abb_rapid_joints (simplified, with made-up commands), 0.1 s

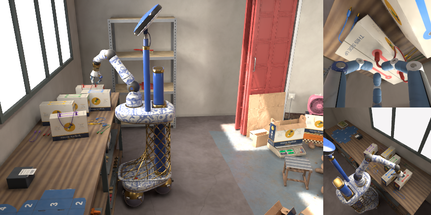R joints 14 31 -42 92 30 50 -81, 461 -382 223, 21 -19 -96, 95 29 15, 22, tips 0 -19 133, 16 10 133, -16 9 133. Torso joints 572. Base. Camera -38 2438 1039, -6 -93 -36, -100 6 -1
MoveAbsJ [13.6,31.2,-42.3,91.9,29.5,50.1,-80.7], v10, fine, tool0;
g_MoveTo 21.7;
Set_thumb [0.0,-19.3,133.2];
Set_index [16.3,9.5,132.7];
Set_middle [-15.9,9.2,132.9];
Set_torso [572.2];
Set_base [0.0,0.0,0.0];

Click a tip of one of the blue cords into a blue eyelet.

MoveAbsJ [13.6,29.8,-43.2,91.1,28.3,52.3,-79.6], v100, fine, tool0;
g_MoveTo 20.9;
Set_thumb [0.0,-18.4,133.3];
Set_index [16.1,8.8,132.5];
Set_middle [-16.3,9.1,132.9];
Set_base [0.1,-0.1,0.0];
